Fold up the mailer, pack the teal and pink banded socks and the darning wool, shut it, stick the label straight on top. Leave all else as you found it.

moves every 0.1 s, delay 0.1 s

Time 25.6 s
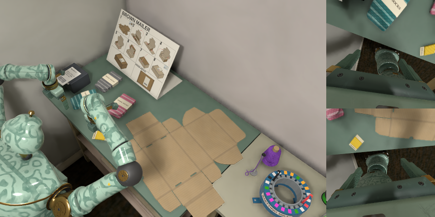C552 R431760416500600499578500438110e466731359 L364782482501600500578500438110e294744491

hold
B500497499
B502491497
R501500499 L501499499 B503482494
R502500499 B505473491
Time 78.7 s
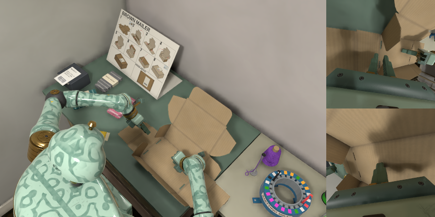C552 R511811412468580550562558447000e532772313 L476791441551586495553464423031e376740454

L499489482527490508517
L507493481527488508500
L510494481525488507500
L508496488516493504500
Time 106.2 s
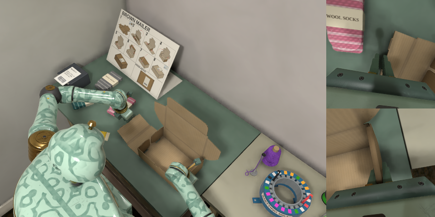C552 R529807392536586536570500429011e540764307 L452801468511599509574498433010e376734455

L528483473483506498500
L531491471487505497500
R503508501 L530499473491502497500
L515517486496500499500
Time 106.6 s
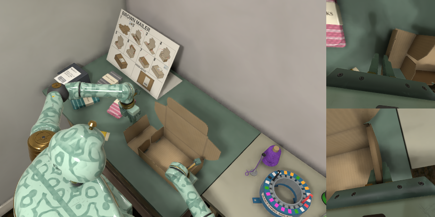C552 R529807392536586536570500428011e540764307 L464795456513598488569482430013e386734456

L500533501502500502500e505511498
L492537508507500507500
L493533508510500510500
L497525504509500509500
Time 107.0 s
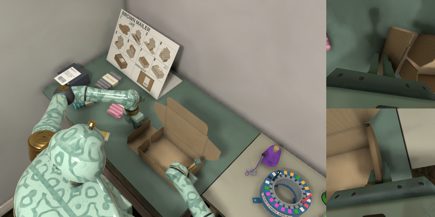C552 R529807392536586536570500428011e540764307 L464808456507600493570490429012e390739455

L501516500506501505500
L504508496
L506501494500500501500
L506495495
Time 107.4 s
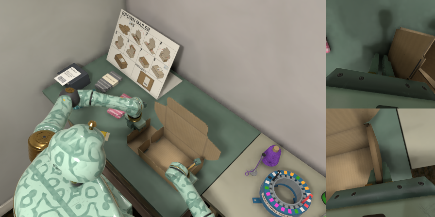C552 R529807392536586536570500428011e540764307 L464813456501600500570500429011e394740455

L506487495
L507481494
L508479492499500499500
L511479490497500496500
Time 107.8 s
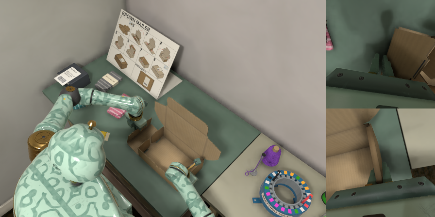C552 R529807392536586536570500428011e540764307 L465807455499600501570501429010e394737456

L513481488493500493510
L514481486487500488500
L514480486483500483518
L514484485483500483500
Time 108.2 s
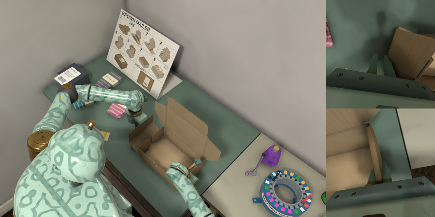C552 R530807392536586536570500428011e540764306 L469797451512599488569483430026e389735456

L514485488485500484509
L515487488487500486500
L516491486490500490500
L518495483494500494500
